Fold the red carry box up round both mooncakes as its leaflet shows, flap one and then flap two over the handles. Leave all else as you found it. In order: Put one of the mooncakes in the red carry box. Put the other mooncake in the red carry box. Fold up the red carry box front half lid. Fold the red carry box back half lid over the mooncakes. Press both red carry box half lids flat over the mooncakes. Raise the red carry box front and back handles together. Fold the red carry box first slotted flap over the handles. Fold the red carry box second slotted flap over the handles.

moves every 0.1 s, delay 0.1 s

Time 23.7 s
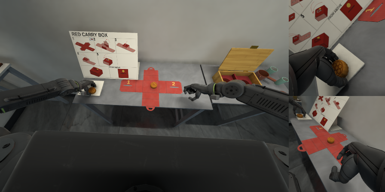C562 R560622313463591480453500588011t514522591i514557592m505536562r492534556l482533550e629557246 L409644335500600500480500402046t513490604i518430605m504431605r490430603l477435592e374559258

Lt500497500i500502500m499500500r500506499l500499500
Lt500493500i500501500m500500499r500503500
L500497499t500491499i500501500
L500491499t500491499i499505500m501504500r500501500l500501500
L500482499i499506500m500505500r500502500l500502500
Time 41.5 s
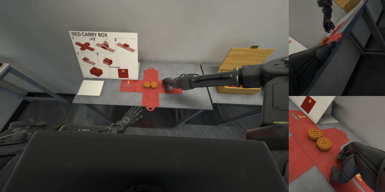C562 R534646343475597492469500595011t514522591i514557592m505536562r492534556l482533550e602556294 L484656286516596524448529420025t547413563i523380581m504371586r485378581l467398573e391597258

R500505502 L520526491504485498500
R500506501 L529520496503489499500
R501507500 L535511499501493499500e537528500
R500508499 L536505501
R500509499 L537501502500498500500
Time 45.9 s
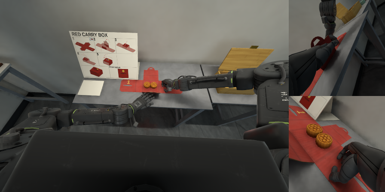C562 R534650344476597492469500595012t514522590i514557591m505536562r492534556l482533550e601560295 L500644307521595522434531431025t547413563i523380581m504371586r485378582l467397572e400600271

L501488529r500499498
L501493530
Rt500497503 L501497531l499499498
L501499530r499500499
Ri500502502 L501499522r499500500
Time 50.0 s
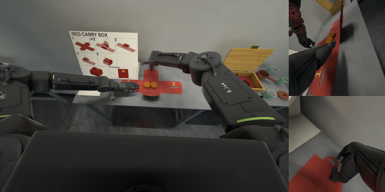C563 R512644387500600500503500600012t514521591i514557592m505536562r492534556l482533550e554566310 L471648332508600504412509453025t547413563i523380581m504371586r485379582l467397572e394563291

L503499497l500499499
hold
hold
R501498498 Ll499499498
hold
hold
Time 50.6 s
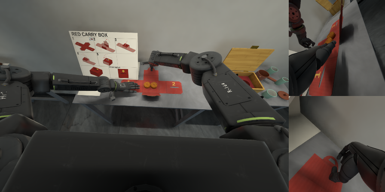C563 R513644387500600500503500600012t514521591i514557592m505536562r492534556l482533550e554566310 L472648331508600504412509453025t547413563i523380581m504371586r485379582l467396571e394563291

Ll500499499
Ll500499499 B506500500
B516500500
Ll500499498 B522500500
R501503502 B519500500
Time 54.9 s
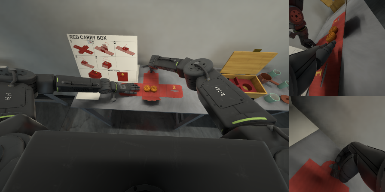C563 R513651387500600500503500600000t515528590i516545591m505536561r492534554l482533549e551572308 L472652332508600504412509453025t547413563i523380581m504371586r485379582l466396570e395566291

R501495498502500501500m500500497r500500498l501500498
R501493498504500500500r500500498
R501491498504500500500i501495497m500500497r500500498l500500498
R501492498504500500500
Rt500505497m500500497r500500498l500500498
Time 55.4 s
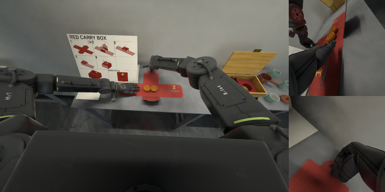C563 R513649387500600504504496600000t515529591i516545592m505536557r492534551l483533546e553570309 L472652332508600504412509453025t547413563i523380581m504371586r485379582l466396570e395566291

hold
Rm500500498r500500498l500500498
hold
hold
R501497494504500500500m500501499r499501499l500501499e509502499
R501494489508500499500e518502498
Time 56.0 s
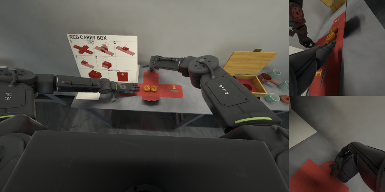C563 R513648387500600506504494600000t515528591i516545592m505536554r492533549l482533544e554569309 L472652332508600504412509453025t547413563i523380581m504371586r485379582l466396570e395566291

R500491487511500499500
R500488487513500500500
R500487489513499500500r500501499l500501499
R500487490513499500500
R500487491513500500500
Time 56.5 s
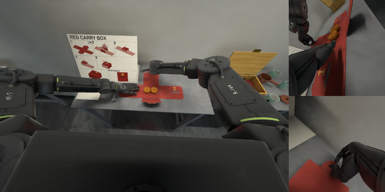C563 R513644383501598522503478598000t515528591i516545592m505537553r491535547l482535543e562569309 L472653332508600504412509453025t547413563i523380581m504371586r485379582l466396570e395566291

R500487492513500500500 L501500499
R500487492513500500500 L501501499
R500487493513500500500 L501502499
R500487493513500499500 L500503499
R501487493513500499500e504501499 L500503499
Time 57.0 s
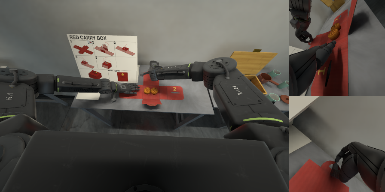C563 R513639381501592540503460592000t515528591i516545592m505537553r491535547l482535542e567569308 L472653332508600504412509453025t547413563i523380581m504371586r485379582l466396570e395566291

R500488493513500499500
R500487492513500500500
R500488491513500500500 L501500499500500501500
R501488491513500500500
R501488490513500499500 L501500498
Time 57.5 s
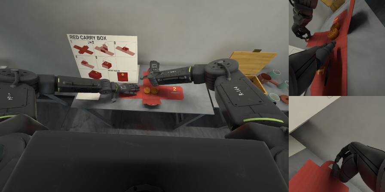C563 R513633379502583556503444583000t515528591i516545592m505537553r491535547l482535542e570570307 L472654332508600504412509453025t547413563i523380581m504371585r485379582l466396570e396567291

R500488490513500499500 Lm500501501
R500488489513500499500
R499487488513500500500e505512495
R500487487513500500500e508517492 Lm501502502
R500488486513500500500e509521490
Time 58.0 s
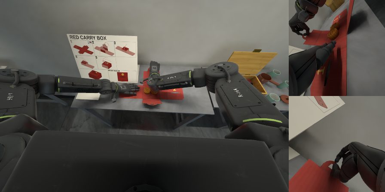C563 R512627375502570572503428570000t515528591i516545592m505537553r491535547l482535542e572574305 L472654332508600504412509453025t547413563i523380581m503371585r485379582l466396570e396567291

R500489485513500499500e510528485
R500489484513500499500e512535480
R500490484513500499500e512540475
R501490483514500500500e510539473
R501490482514500500500e507537473
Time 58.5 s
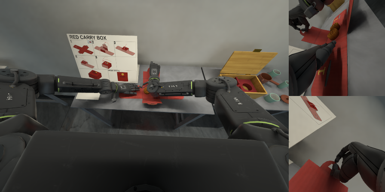C563 R512623369503557582502418557000t515528591i516545591m505537553r491535547l482535542e576584300 L471654332508600504412509453024t547413563i523380581m504372586r485379582l466396570e395567291

R501491481513500499500e505531475
R501493486510500499500e503522482
R501496492
hold
Lm500501502
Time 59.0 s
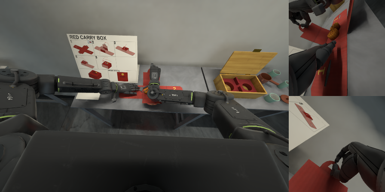C562 R512620364503545589501411545000t515528591i516545591m505537553r491535547l482535542e579596291 L471654332508600504412509453025t547413563i523380581m504371586r485379582l466396570e395567291

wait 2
Lm499500500
Lm499501501
R500500500
Lm499500500
hold
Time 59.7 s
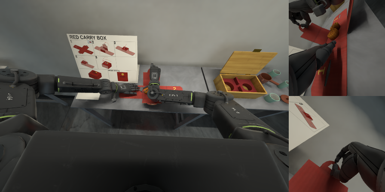C562 R512620364503545589501411545000t515528591i516545591m505537553r491535547l482535542e578596291 L471654332508600504412509453025t547413563i523380581m504371586r485379582l466396570e395567291

hold
hold
Rt501506497i500496498r500501500 Lm500501500
Rt501503501i499499502
Rt501493510i497515513m500500502r500500501l500500501 Lm501501500
Rt499476514i496534514m500499505r500498502l500500502 Lm501502501
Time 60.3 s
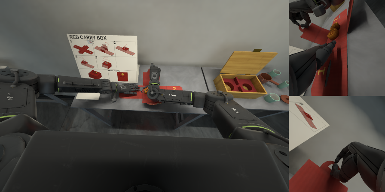C562 R512620365503545589501411545000t515529592i515545593m505537553r492536547l482535542e578596291 L471654332508600504412509453025t547413563i523380581m503371585r485379582l466396570e395567291

Rt499464510i496538508m500498507r500500504l500499502 Lm501500501
Rt499470503i500525500m500499506r500499507l501498506 Lm500501501
Rt498484498i501513497m500501504l500499503
Rt498493498 Lm499500500
Rl500500501 Lm500501501
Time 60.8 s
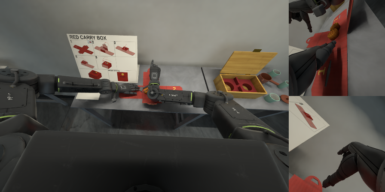C562 R512620365503545589501411545056t514492604i512585605m505536561r492534554l482533548e578596291 L472654332508600504412509453024t547413563i523380581m504372586r485379582l466396570e395567291

Rm500500501r500500501 Lm500499500
hold
Rl500500501 Lm500500501
Lm500501500
hold
Rl501500501 Lm500503503
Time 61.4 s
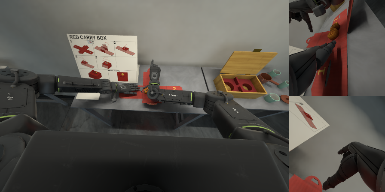C562 R512620365503545589501411545059t512489603i513586605m505537563r492534556l482533549e578596291 L471654332508600504412509453025t547413563i523380581m504371586r485379582l466396570e396567291

Lm500499499
Lm500499498
Lm500499497
Lm500501500
Lm500500499
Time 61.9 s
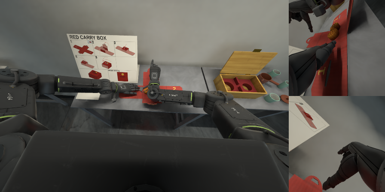C562 R512620365503545589501411545059t512489603i513586605m505537563r492534556l482533550e578596291 L471654332508600504412509453025t547413563i523380581m504371585r485379582l466396570e395567291

Lm500499500
R501500500497499501500 L500498495501500499500m500500501
R502501503490496502500e509502494 L497495486501499498500m500500501
R504502506484493502500e515503489 L494492476502497497500
R505503507480490502500e519500490 L494489469502496497500
R506503508479489502500 L494489467503496496500
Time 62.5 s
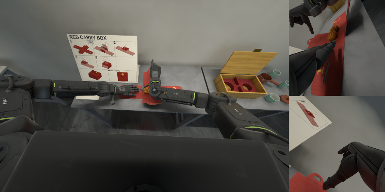C563 R512621366498556583500417556059t512489603i513586605m505537563r492534556l482533550e581597289 L470652327510599505413511452025t547413563i523380581m504371586r485379582l466396570e392569287

R505504508479489502500 L496490467503496496500
R505505509479489502500 L497492467502496496500
R506505509479489501500 L500493467502496496500
R507505508478488501500 L501495467502496496500
R507505507478488500500e513469512 L504497466503496496500
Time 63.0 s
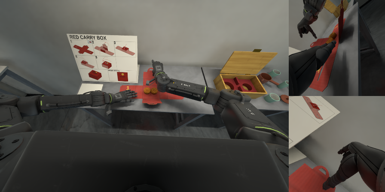C562 R514624369486578561491437577060t512489603i513587605m505537563r492534556l482533550e588591289 L469648314515598510417518447025t547413563i523380581m504371586r485379582l466396570e384574272

R507506506479488500500e511466514 L506498465503495496500
R507506506479487499500e508463516 L508499465502495496500
R508506506480486498500 L509500465502495497500
R508505506480485497500 L511500465502495497500
R508505505481485497500 L512500465503495497500
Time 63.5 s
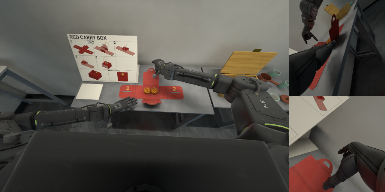C562 R516628372479592532474463589060t512489603i513587604m505537563r492534556l482533550e592578295 L472648300519597514422524442025t547413563i523380581m504371586r485379582l466396570e381580259

R508506505481485497500 L514500466503495497500
R507508504482485497500 L516500470502494497500
R508508505484487497500 L520500478502494497500
R507508506487489497500e476472516 L527500486502493498500
R506510505490492497500 L539499495502493498500e527539503
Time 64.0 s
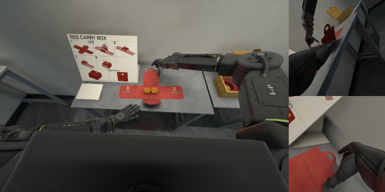C562 R519633373480598502453488588060t512489603i513587604m505537563r492534556l482533550e587560304 L479648288522596519428529437025t547413563i523380581m504371586r485379582l466396570e382587250

R504512502492493498500 L549498500501493499500e538546510
R502513499493493499500 L553498504501494499500e544547513
R502510498494494500500 L548497504500495500500e543540511
R501503495496495501500 L534498503500496500500e532527507
R500493490497497502500 L519498501
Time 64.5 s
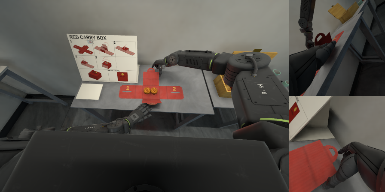C562 R520637373483598490444499583060t512489603i513588604m505537563r492534556l482533550e582562305 L498648289521595522435530431025t547413563i523380581m504371586r485379582l466396570e397605253

R500479480497498503500 L508498500
R501468472497498504500
R503465466497498504500e530474488
R504468464497497504500e529477486
R505473462496496504500e528482484 L500499499
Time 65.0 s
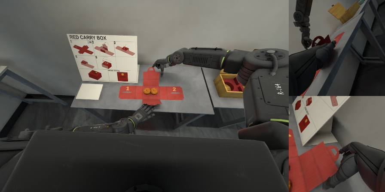C562 R521627364479597486442499581060t512489603i512588604m505537563r492534556l482533550e590556303 L501647289521595522436531430025t547413563i523380581m504371586r485379582l466396570e402608254

R505477460496494504500e526485483
R505482458497494504500
R505487456498494503500 L500499499
R504492455498494502500
R503497455498494501500i501502499
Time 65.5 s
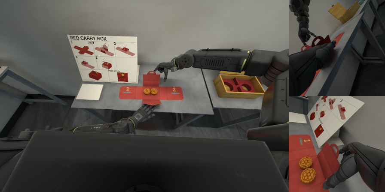C562 R523621348475595481436499577060t512489603i512588604m505537563r492534556l482533550e601551296 L501648289521595523436531430025t547413563i523380581m504371586r485379582l466396570e402609254

R501505455498495500500e516497486 L500499500
R500512457499496500500e513500489
R499517460e509502491
R499520464e507505493 L500499500
R499521468e505511493
